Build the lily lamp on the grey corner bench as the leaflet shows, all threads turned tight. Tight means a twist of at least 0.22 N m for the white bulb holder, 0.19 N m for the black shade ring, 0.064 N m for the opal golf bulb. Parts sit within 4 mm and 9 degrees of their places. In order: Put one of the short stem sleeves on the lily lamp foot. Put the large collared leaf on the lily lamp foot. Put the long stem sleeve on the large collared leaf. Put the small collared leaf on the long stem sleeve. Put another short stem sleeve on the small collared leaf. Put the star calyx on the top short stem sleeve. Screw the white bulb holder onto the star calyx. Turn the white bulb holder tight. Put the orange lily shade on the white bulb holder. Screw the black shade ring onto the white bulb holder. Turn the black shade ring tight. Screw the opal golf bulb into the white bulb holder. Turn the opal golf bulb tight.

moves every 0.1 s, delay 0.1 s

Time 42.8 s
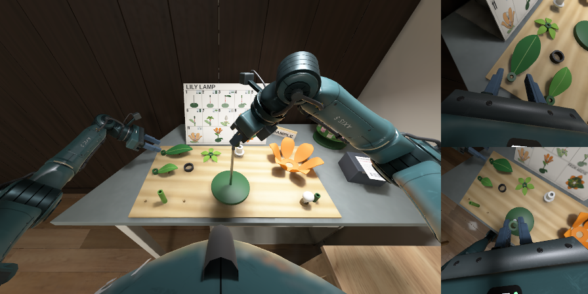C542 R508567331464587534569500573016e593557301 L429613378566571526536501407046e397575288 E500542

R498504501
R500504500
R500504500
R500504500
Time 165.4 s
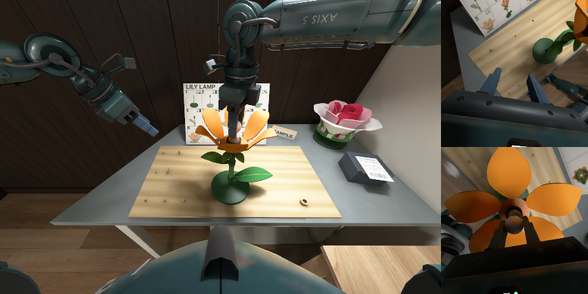C542 R509559331500600500553500585033e576499297 L449561339536588530564500424055e377514269 E500542

R498500499499559500500e492484491
R498500499499559500500
R498500499500559500500
R498500500500560501500
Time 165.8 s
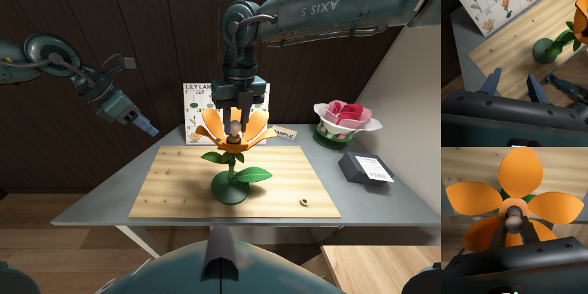C542 R509560331501600500600499505033e571491293 L449561339536588530564500424055e377514269 E500542

R498500500500559501500e487484488
R498500500500557500500
R498500500500546500500
R498500500500532500500
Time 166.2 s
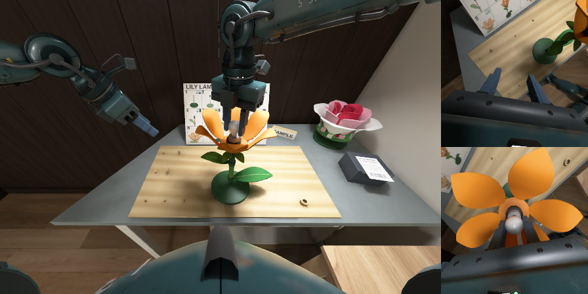C542 R508559331500600500571500429033e566485288 L449561339536588530564500424055e377514269 E500542

R499500500500517500500
hold
hold
hold
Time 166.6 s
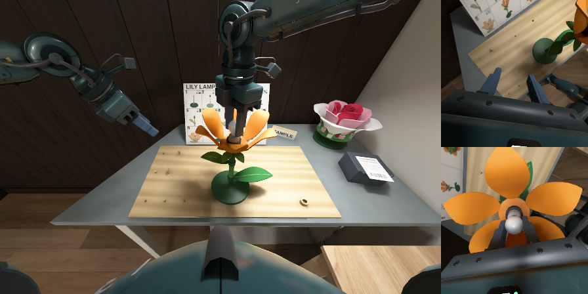C542 R508559331500600500554500416033e565484287 L449561339536588530564500424055e377514269 E500542

R499500500500499500511
R499501500500498501500
R499500500500489501500
R501500500500476500500
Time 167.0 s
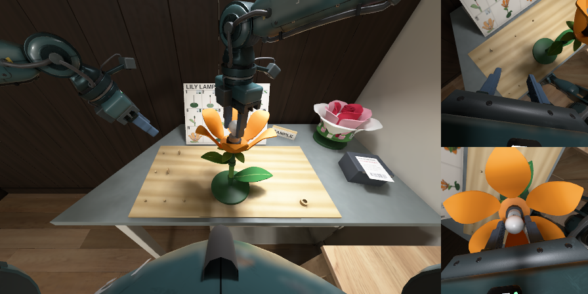C542 R508560331500600500556500417044e565484287 L449561339536588530564500424055e377514269 E500542

R502500500500460499500
R501500499500447500500
R500500500500441500500
R501500500501440500500e510514510
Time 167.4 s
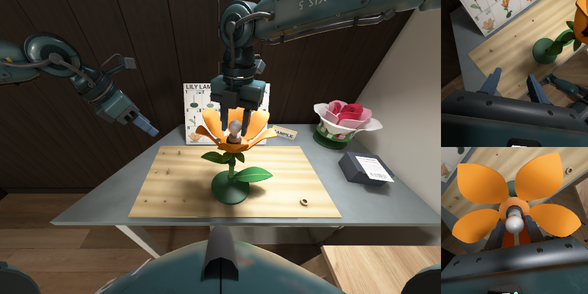C542 R508560331500600500597500476044e571490292 L449561339536588530564500424055e377514269 E500542

R501500500501440500500
R501500500500440500500
R501500501500440500500e508515509
R501500501500439500500
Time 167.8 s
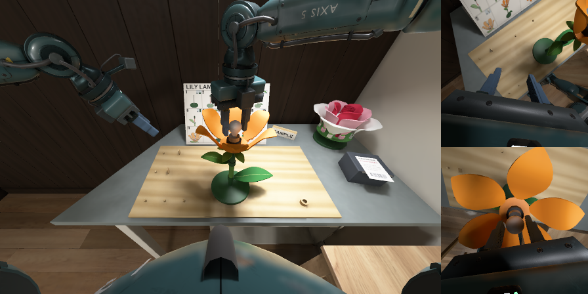C542 R509559331500600500581500559044e574496296 L449561339536588530564500424055e377514269 E500542

R501500500500439500500
R501500500500439500500e505514507
R501501501500440500500
R500500501500440500500
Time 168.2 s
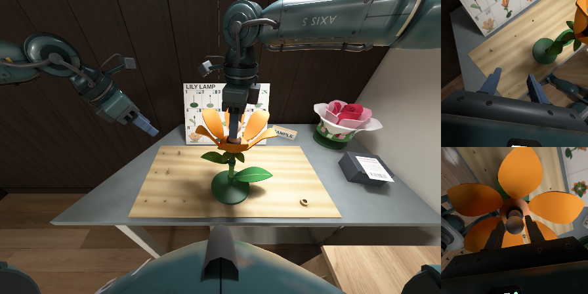C542 R509559331500600500517500599044e576501299 L449561339536588530564500424055e377514269 E500542

R500500501500439500500
R500500501500439500500e501511506
R499501501500440500500
R499500501501442500500
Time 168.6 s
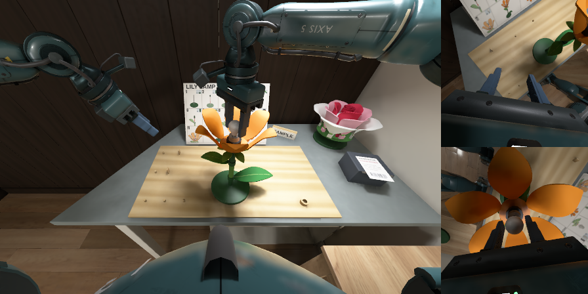C542 R509559332500600500435500576044e578507301 L449561339536588530564500424055e377514269 E500542

R499500501500453500500
R500500500500467500500
R499500500500482500500
hold
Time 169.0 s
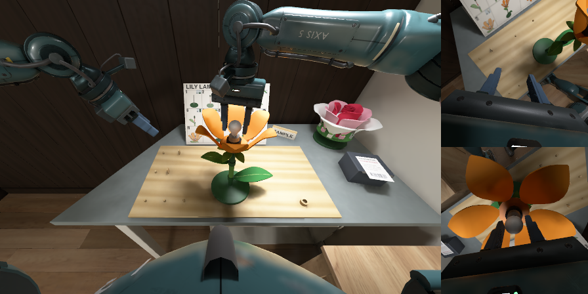C542 R508559332500600500403500525044e578511303 L449561339536588530564500424055e377514269 E500542

hold
hold
R500500500500501500484
hold
R500501500500500500500
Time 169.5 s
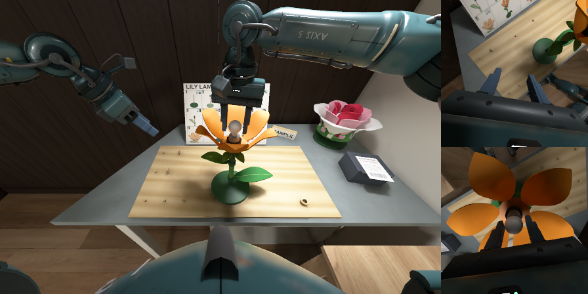C542 R508559332500600500403500523038e578511304 L449561339536588530564500424055e377514269 E500542

hold
hold
R499501500500500500493
R499501500500504500504e498496499
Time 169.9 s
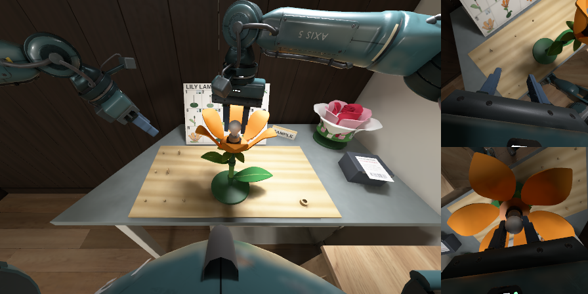C542 R509559332500600500403500523033e578511304 L449561339536588530564500424055e377514269 E500542

R500501500500512500500
R500501499500527500500
R500501499500544500500
R500501499499554500500e499489495
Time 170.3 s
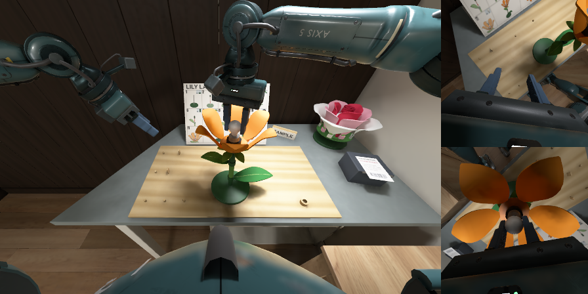C542 R509559332500600501413500549033e578510303 L449561339536588530564500424055e377514269 E500542

R500501499499557500500
R500501498500558500500
R500501498499559500500e497487494
R499501498499559500500
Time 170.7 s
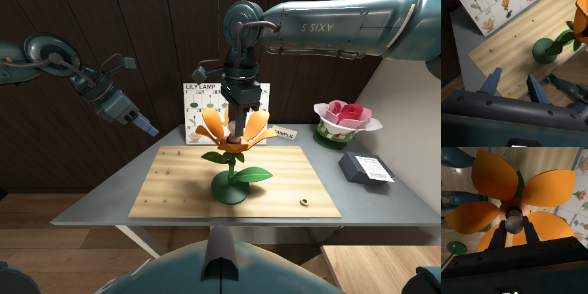C542 R509559332500600501477499597033e578505301 L449561339536588530564500424055e377514269 E500542

R499501498499559500500
R499501498499558500500
R498501498499559500500e494485492
R498501498499559500500
